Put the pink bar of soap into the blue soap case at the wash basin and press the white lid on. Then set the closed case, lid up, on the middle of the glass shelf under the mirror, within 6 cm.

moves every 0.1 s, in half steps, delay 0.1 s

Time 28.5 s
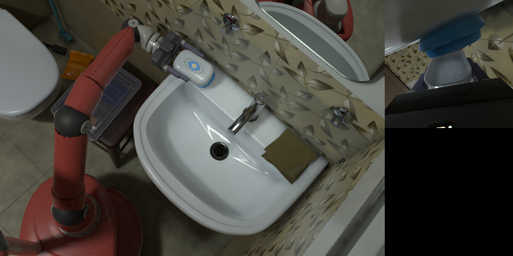C570 R537782395583499444555485582078e446783351

R510530504502500498500
R500530502
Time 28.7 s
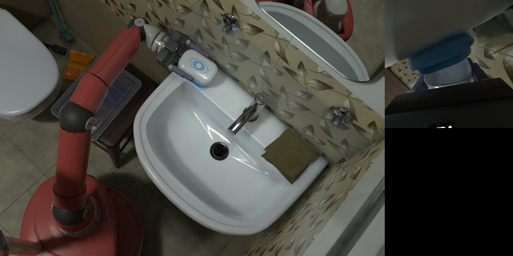C570 R539786396583499444555484582078e447784352

R496520508
R494508514
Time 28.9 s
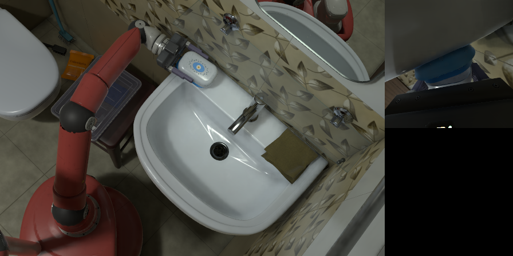C570 R538788397583499444555483582078e447785353

R493500516
R495498516
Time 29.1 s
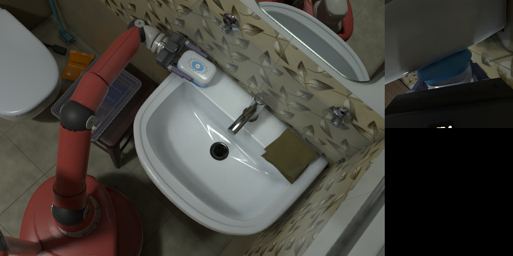C570 R538789398583499444555484582078e447786354

R497500516498500498500
R500504514494500496500
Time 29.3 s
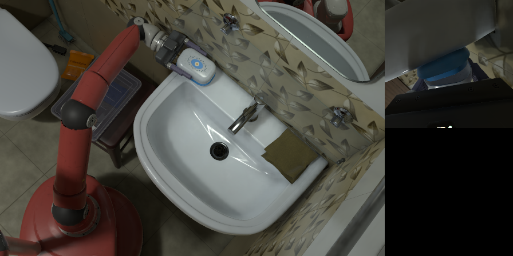C570 R537789400583498444555484582078e448787356

R500504510490500496500
R500502504490500500500
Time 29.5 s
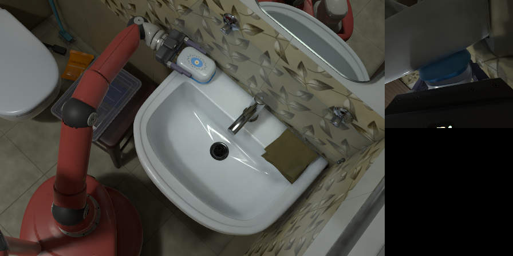C570 R538789402583495444555486583078e448789357

R502502502490500502500
R502502502490500502500
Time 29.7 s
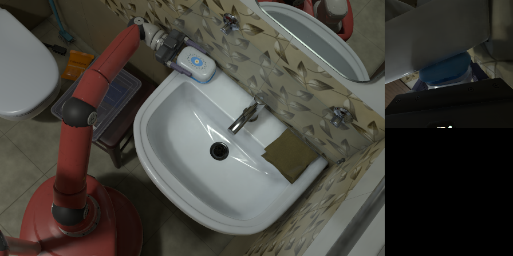C570 R538790402583494445555489583078e448789358

R502504502490500502500
R500504502490498504500
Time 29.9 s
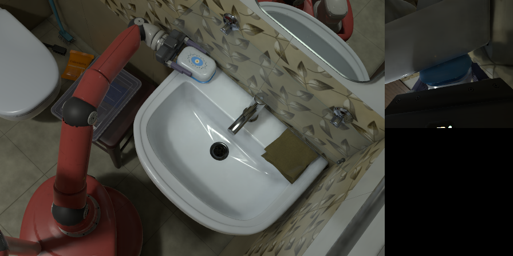C570 R538790402583492445555493583078e448789358

R500502502490498504500
R500502500490500504500
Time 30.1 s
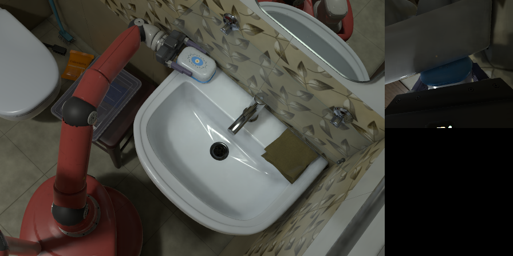C570 R538791403584491446554497584078e447789358

hold
hold
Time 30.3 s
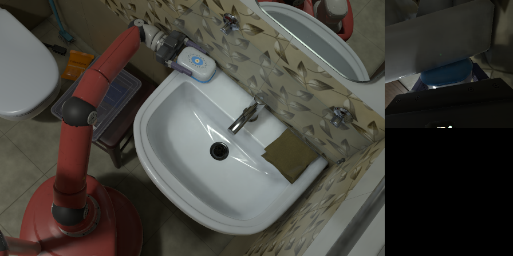C570 R538791403583490446555499584078e448789358

hold
hold
hold
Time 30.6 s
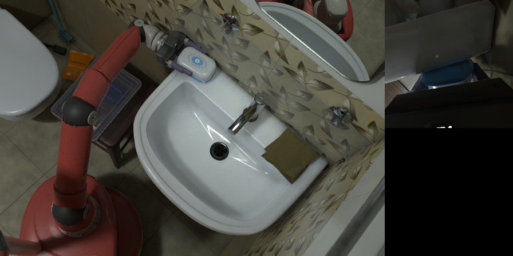C570 R538791403583490446555499584078e448789358

R498498498
hold
hold
R498498498
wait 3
R500504498
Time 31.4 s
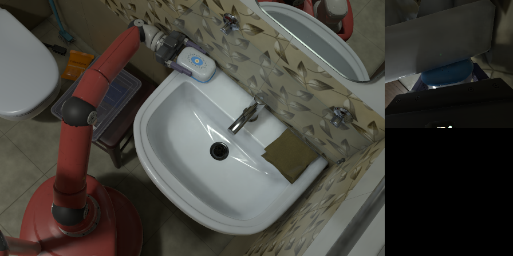C570 R538791403583490446555499584078e447789358

R500512498
R498516498
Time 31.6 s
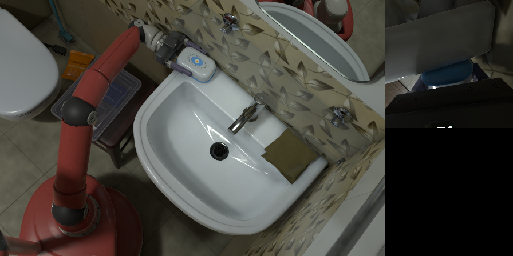C570 R538791403583490446554499584078e447789358

R498520498
R500520500
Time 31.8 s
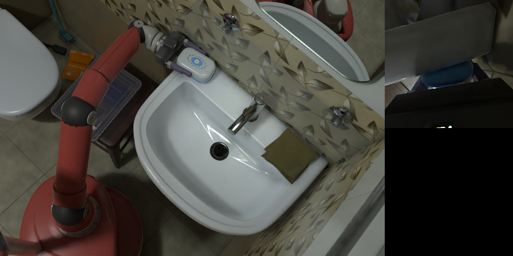C570 R538792403583490446554499584078e447789358

hold
hold
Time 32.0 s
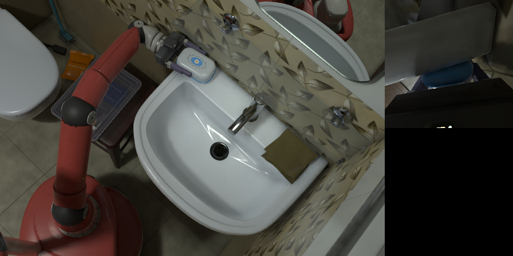C570 R538792403583490446554499584078e447789358

R500504500
R500486500
R500462500
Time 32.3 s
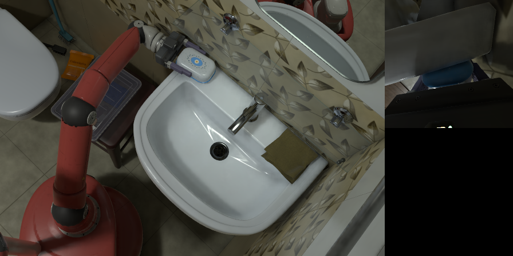C570 R538791403583490446554499584078e447790358

R498440494
R496436490
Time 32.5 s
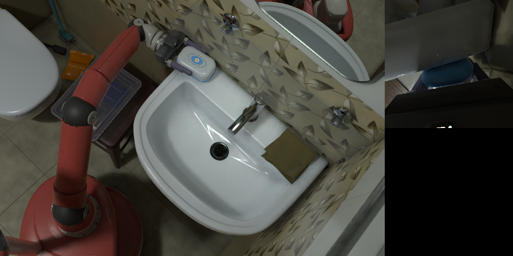C570 R538787403583491446555499584078e448789357

R494444492
R496466494
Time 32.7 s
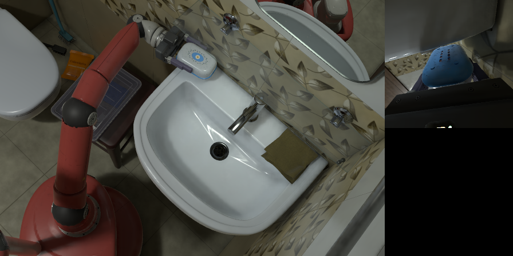C570 R537780402583491446555499584078e448788357

R498486496
hold
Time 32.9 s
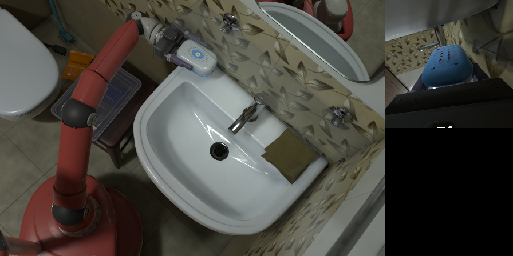C570 R537778402583491446555499584078e448788356

hold
R497478476500490502500
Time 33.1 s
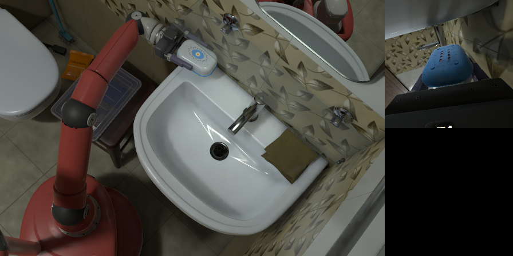C570 R537778402583490446555499584078e448788356

R494458452500480504500
R489436426500472508500
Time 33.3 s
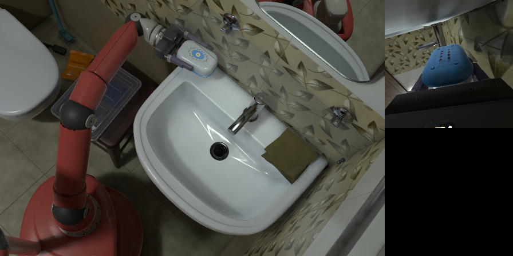C570 R537774398587491451549500587078e445781348

R489432422498466510500
R489426416498462510500
